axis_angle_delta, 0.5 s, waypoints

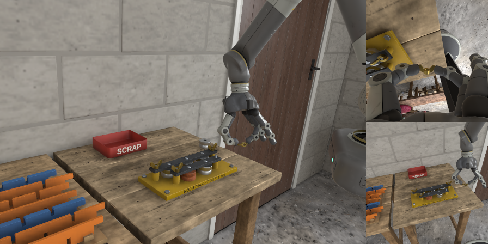R 424 -95 73, -19 10 -98, -72 -69 7, 32, tips 0 -29 158, 30 107 170, 0 26 160, -30 104 172. Base. Camera 271 875 436, 34 -89 -30, -92 -38 7

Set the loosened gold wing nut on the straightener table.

position: -0.2 0.5 0.4; rotation: -0.12 -0.14 0.98 37.6; gripper: 1.7; thumb: 0.0 0.3 -0.1; index: 0.0 -0.7 0.3; middle: 0.0 -0.5 -0.2; ring: 0.0 -0.3 0.1
